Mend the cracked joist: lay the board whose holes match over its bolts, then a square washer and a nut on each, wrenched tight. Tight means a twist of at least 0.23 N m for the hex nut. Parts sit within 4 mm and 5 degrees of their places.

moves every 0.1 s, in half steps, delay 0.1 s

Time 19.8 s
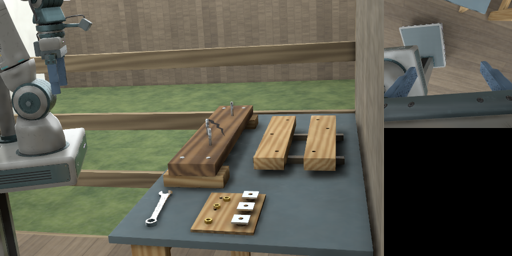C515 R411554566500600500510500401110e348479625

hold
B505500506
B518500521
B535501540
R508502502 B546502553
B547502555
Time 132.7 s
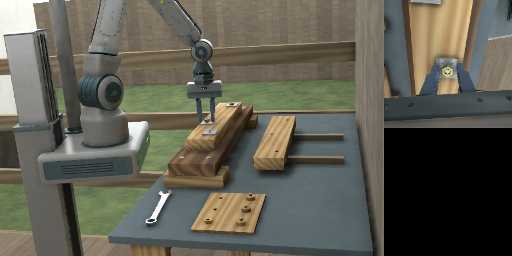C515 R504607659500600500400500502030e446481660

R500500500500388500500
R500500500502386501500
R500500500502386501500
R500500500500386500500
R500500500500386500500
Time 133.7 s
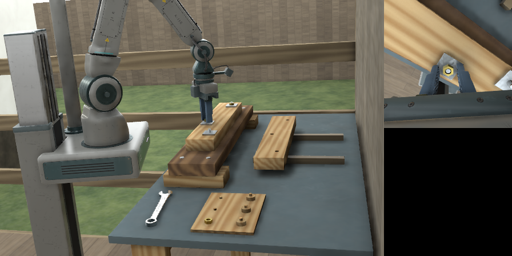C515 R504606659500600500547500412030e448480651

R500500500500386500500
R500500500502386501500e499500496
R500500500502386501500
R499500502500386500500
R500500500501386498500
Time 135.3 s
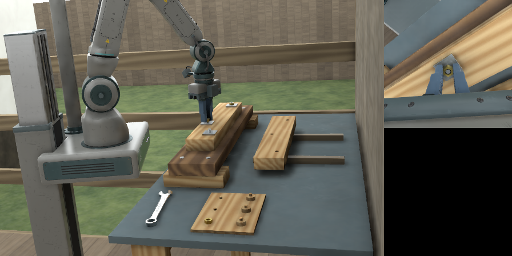C515 R504606659500600500574500567017e449480646

R501500498498612499500
R501500498500614500500
R499500498500614500500
R499500498499614502500
R499500498499614502500
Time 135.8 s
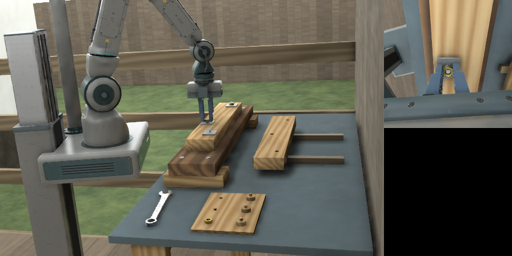C515 R504606659500600500596500472017e449480648

R499500498498614501500
R498500499498614501500
R498500499499614502500e496502520
R498500499500614500500
R498500499500614500500
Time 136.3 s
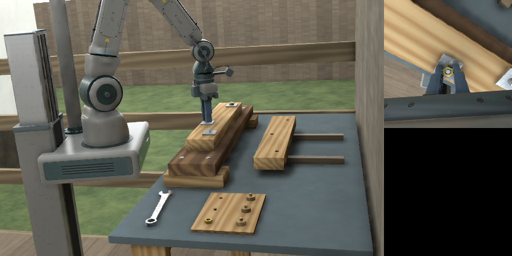C515 R504607659500600500524500403017e448480652

R498500499499614502500
R498500499499614502500
R498500499500614500500
R498500499500614500500
R498500499499614502500
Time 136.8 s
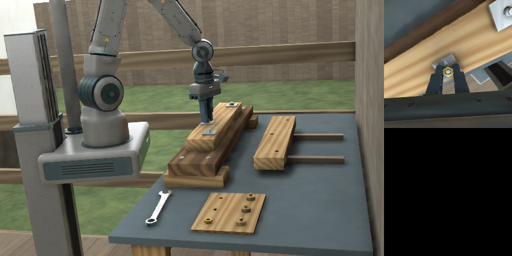C515 R504607659500600500428500431017e447481655

R498500499499614502500
R498500499498612501500
R500500500498576499500e498502522
R500500500500532500500
hold
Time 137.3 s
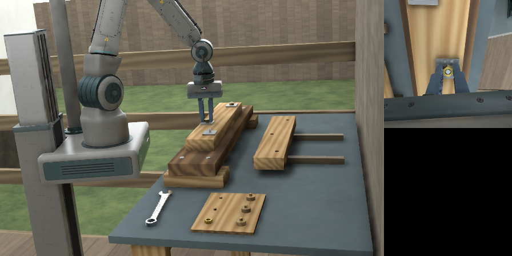C515 R504607658500600500402500518017e446481660

hold
R500500500500500500513
hold
hold
hold
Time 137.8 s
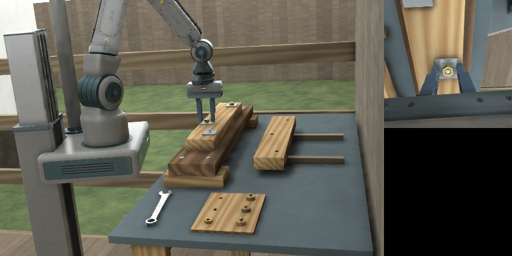C515 R504607659500600500402500521030e447481661

R500500500500482500500
R500500500500438500500
R500500500500402500500
R500498500502388501500
R500498500502386501500
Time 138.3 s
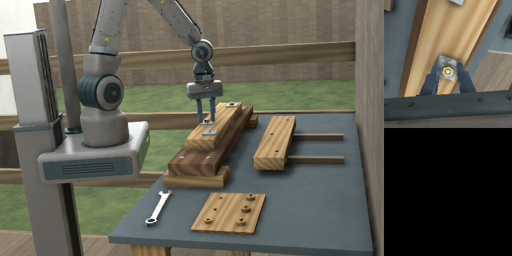C515 R504607659500600500404500471030e447481659

R500500500500386500500
R500500500500386500500
R500500500502386501500
R500500500502386501500
R500500500500386500500
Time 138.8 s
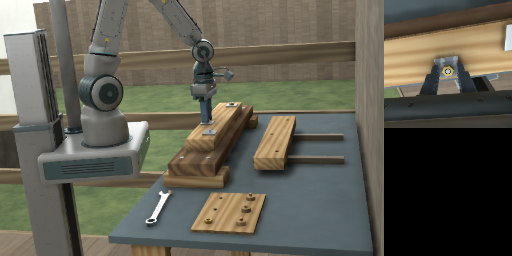C515 R504607659500600500477500403030e448480653

R499500502500386500500
R500500500502388501500
R500500500502388501500
R500500500501386498500
R500500500501386498500e497500495
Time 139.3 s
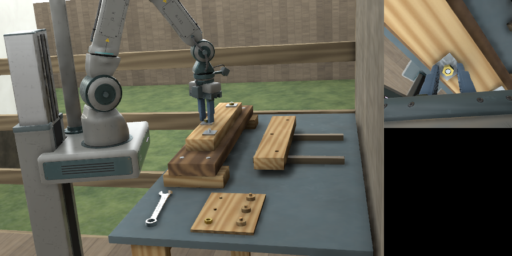C515 R504607659500600500572500431030e449480650

R498500499500386500500
R499500502500386500500
R500498500502386501500
R500500500502386501500
R500500500500386500500
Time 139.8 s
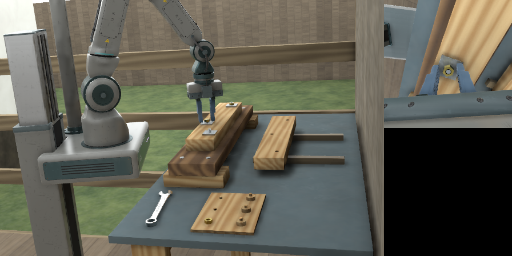C515 R504606659500600500596500528030e449480647

R500500500500404500500
R500500500500446500500
R500500500500482500484
hold
hold
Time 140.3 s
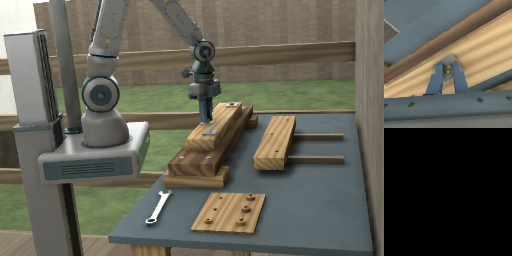C515 R504607659500600500566501575016e450480646

hold
R500500500500518500496
R500500500500562500500
R500500500500598500500
R500500500500612500500
R501500498500614500500
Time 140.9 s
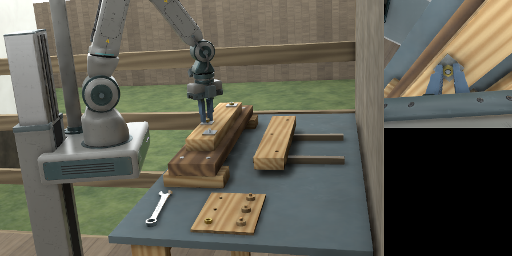C515 R504607659500600500590500543017e450480646

R499500498498614499500
R499500498498614499500
R499500498500614500500
R499500498499614502500
R498500499499614502500e496500520
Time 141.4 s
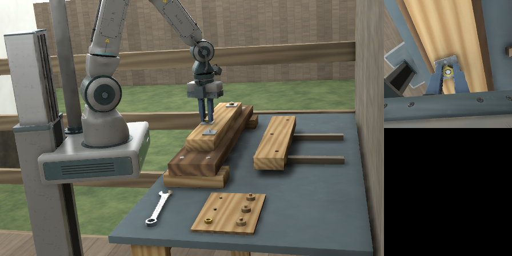C515 R504607659500600500583500444017e449480649

R498500499498614501500
R496500499498614501500
R496500499500614500500
R496500499500614500500
R496500499499614502500
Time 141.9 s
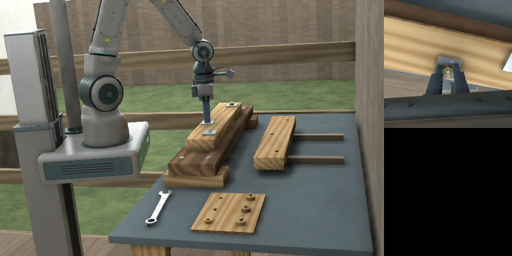C515 R504607659501600500492500400017e448480653

R498500499499614502500
R498500499499614502500
R498500499500614500500
R498500499500614500500
R498500499499612502500
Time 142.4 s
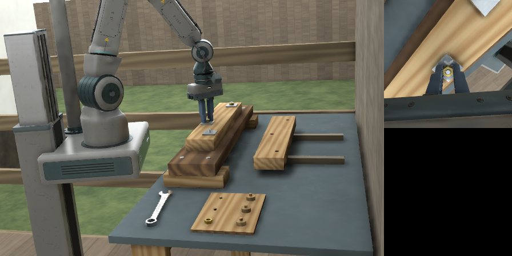C515 R504607658500600500410500457017e447481657

R498500499499596502500e497504526
R500500500500554500500
hold
hold
hold
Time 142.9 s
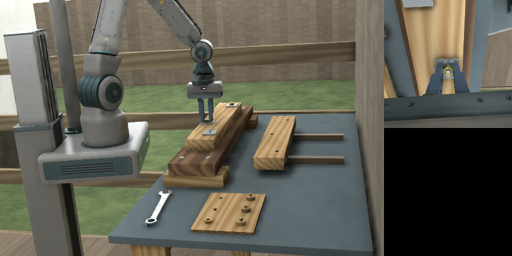C515 R504607658500600500402500521017e447481661

hold
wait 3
R502500501498500499513
hold
R499500502500500500500
hold
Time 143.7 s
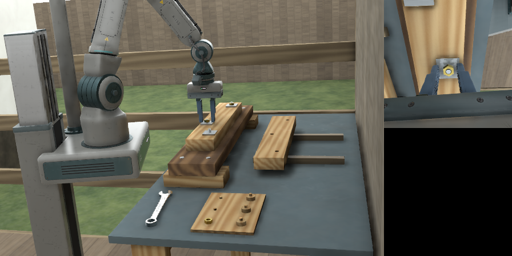C515 R504607659500600500402500520030e447481661

R500500500500484500500
R500500500500440500500
R500500500500402500500
R500500500502388501500
R500500500502386501500
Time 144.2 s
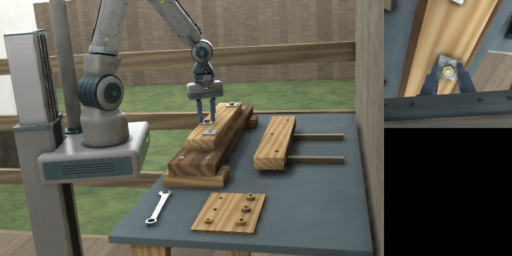C515 R504607659500600500404500471030e447481659

R500500500500386500500
R498498499500386500500
R500498500500386500500
R500500500502386501500
R500500500502386501500
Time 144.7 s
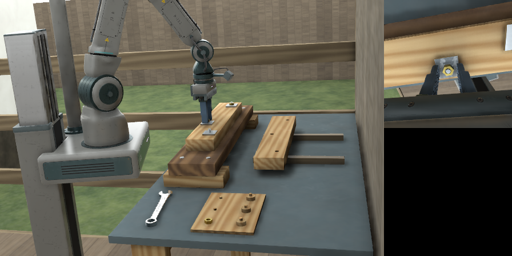C515 R504607659500600500477500403030e448480654

R500500500500386500500
R500500500500386500500
R500500500500386500500
R500500500502386501500
R500500500502386501500
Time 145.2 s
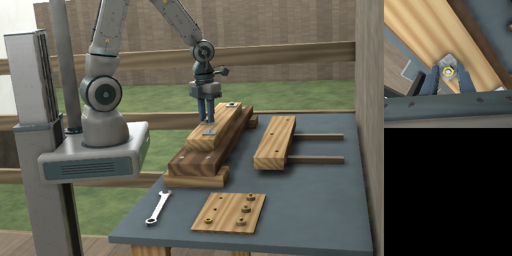C515 R504607659500600500573500432030e449480650

R500498500500388500500
R500498500501386498500
R500500500500386500500e499500496
R500500500500386500500
R499500502502386501500
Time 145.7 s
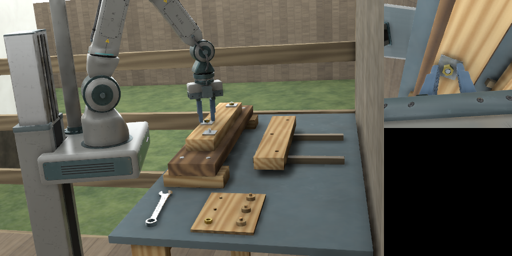C515 R504607659500600500596500529030e449480647

R498500499502404501500
R500500500500446500500
R500500500500482500484
hold
hold
